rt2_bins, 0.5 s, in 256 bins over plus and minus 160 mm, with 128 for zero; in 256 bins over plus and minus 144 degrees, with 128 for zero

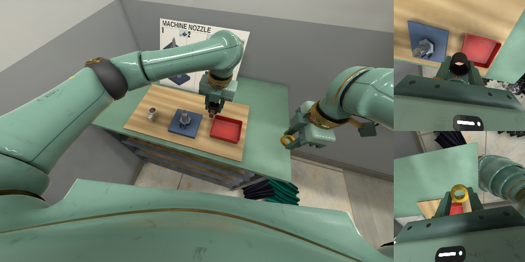R 347 -269 166, 1 0 -100, -99 12 -1, 38. L 461 -21 155, 0 2 -100, -18 -98 -2, 38. Base. Camera 135 7 546, 48 5 -87, 11 -99 0

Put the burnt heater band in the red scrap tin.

0 128 128 128 128 128 128 188 128 84 76 128 128 128 187 128 128 128
